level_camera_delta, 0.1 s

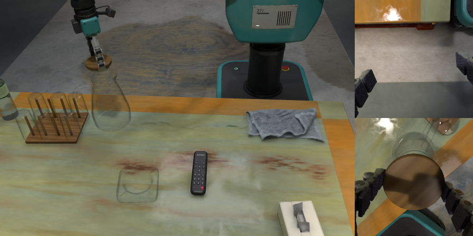R -302 582 1012, 0 100 0, -41 0 91, 86. L 671 572 930, -26 97 -2, -7 0 100, 116. Camera 845, -4 64 77, 100 7 0

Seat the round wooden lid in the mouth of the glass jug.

R500503500500500500484 L500500500500500500500
